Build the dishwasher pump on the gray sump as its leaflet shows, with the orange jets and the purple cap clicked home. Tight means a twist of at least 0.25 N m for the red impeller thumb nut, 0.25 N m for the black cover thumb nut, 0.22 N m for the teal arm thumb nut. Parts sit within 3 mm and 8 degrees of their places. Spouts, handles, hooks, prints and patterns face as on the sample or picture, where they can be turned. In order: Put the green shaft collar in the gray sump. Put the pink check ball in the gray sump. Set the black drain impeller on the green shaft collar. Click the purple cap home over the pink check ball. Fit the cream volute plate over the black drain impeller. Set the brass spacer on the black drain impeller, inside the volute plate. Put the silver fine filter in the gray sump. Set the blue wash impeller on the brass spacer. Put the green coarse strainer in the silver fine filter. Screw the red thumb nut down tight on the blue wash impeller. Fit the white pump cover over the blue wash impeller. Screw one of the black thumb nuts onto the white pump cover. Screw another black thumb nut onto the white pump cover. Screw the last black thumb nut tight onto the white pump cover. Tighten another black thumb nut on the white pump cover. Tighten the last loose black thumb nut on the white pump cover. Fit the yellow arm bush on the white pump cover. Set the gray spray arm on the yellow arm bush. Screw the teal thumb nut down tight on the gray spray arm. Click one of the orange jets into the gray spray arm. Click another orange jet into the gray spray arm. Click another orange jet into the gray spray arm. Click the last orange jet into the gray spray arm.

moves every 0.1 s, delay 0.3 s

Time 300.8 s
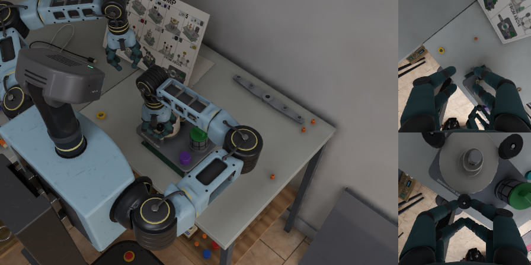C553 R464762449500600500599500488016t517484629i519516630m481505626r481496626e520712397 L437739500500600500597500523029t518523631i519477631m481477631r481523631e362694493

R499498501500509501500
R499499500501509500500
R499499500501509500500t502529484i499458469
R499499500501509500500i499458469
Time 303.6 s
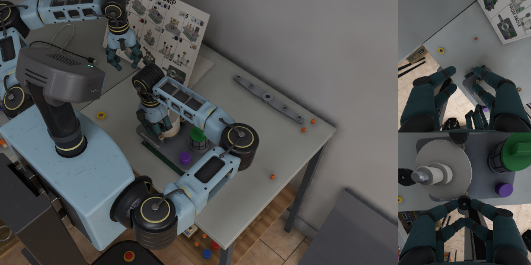C553 R461762451500600500570500428017t518483629i519516630m481505626r481496626e518713399 L437739501500600500597500523029t518523631i519477631m481477631r481523631e362694493

Rt501520491i498469482m500479486r500521486
Rt500505498i499492497m500495497r500505497
Rt500498500i500501500m500501500r500499500
Rt500496500i500503500m500503500r500497500
R500500498i500503500m500503500r500497500
hold
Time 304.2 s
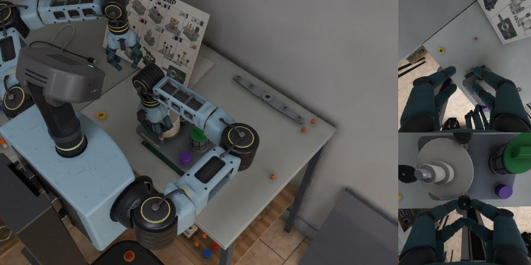C553 R461762451500600500571500430020t517482630i519518630m481507626r481494626e518713399 L437739501500600500597500523029t518523631i519477631m481477631r481523631e362694493

Rt500501500
Rt501500500m500508502r500492502
R501499499t501499501i500501500m500510503r500489503
R500496499i500501501m500510504r500489504
R500495498t500498501i500502501m500508503r500492503
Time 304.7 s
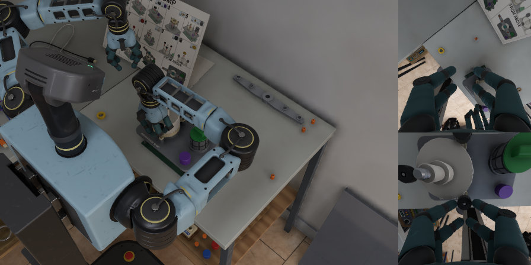C553 R461762451500600500571500430025t518480630i519521630m481511627r481490627e518713399 L437739501500600500597500523029t518523631i519477631m481477631r481523631e362694493

R500495498r500495502
hold
hold
Rr500499500
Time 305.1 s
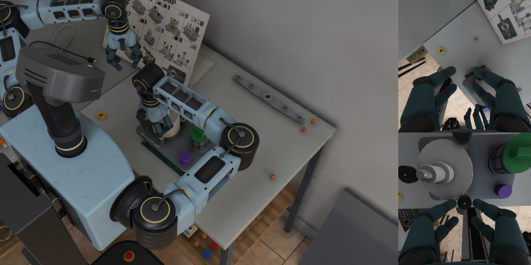C553 R461761451500600500571500430028t518478631i519522631m481521631r481479631e518712399 L437739501500600500597500523029t518523631i519477631m481477631r481523631e362694493

Rm500501500
Rr500499500
R500493498 L501496497500505500500
R501484497 L503492495500512500500
R509474491 L506493491500523500500
R519467482 L508499488500533500500t500501500i500499500m500499500r500501500
